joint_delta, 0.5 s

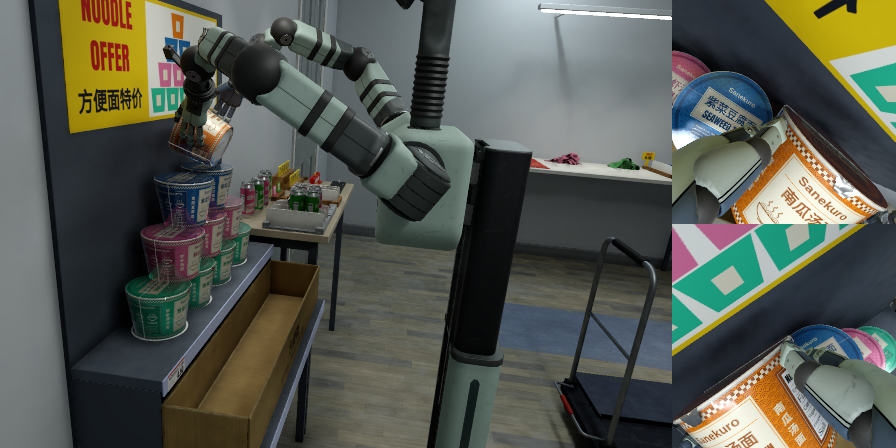R joints 145 37 58 81 63 -38 44, 563 -177 674, 20 83 -51, 43 -55 -72, 26, tips 50 78 71, 28 115 87, 4 120 94, -18 109 94. L joints 123 14 79 73 40 -30 80, 572 -113 670, 9 -99 -11, -33 -14 93, 26, tips 50 -79 71, 28 -114 88, 5 -122 92, -17 -111 92. Torso joints 790. Base. Camera 103 1017 773, 11 -95 -29, -99 -14 7

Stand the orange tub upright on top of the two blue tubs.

R488709545729344697479485t501500500i499497502m500494505r501497502 L551521486693489776517496t500500500i499504503m501503503r501503502 B500500500
